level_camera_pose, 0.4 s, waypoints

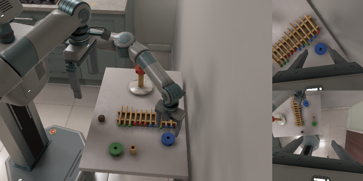R -170 600 672, 0 100 0, -30 0 -95, 128. L 151 1009 782, 2 100 5, 82 2 -57, 89. Base. Camera 1082, 0 69 72, 100 0 0
R458650418500600500470500405128 L538752446502600505582502443089 B500500500

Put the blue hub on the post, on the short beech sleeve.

R457650418500600500470500405128 L539758441500600500583500445089 B501501500
